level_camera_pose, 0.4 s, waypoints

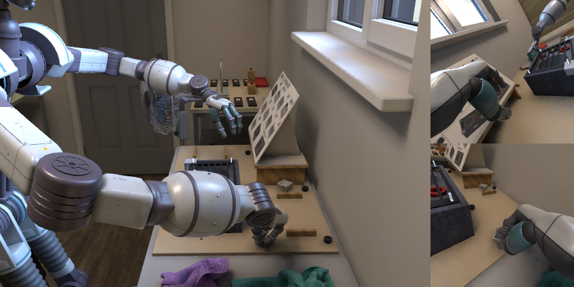R 119 699 1011, -21 94 28, 81 0 59, 0, tips 21 48 153, 34 67 154, 9 67 154. L 42 555 1541, 31 88 -35, -57 47 67, 58, tips 22 -18 153, 34 -97 155, 9 -97 155. Base. Camera 1588, -1 37 93, 100 3 0
R530675503479594528581500559000t500500500i500500500m500500500 L511639635531588465443547567058t500500500i500500500m500500500 B500500500

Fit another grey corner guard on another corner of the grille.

R530668503480594528580499560000t501508498i499495498m500497499
